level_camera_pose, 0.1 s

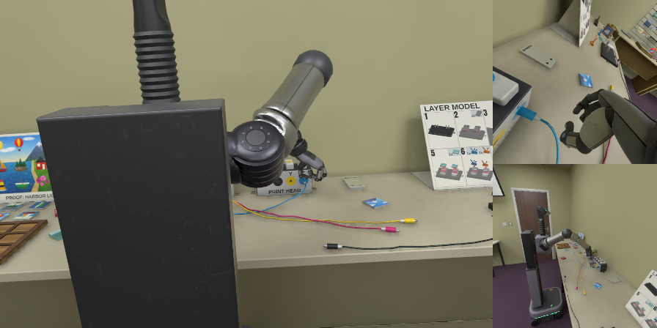R 180 414 1156, -9 96 25, 96 15 -25, 9, tips 15 24 91, 15 55 91, 5 36 62, -9 34 56. Base. Camera 490, -2 29 96, 100 6 0
R545603539491596525596515475009t500500500i500500500m500500500r500500500 B500500500

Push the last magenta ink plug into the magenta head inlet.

R551602528504597525585510448009m500500499
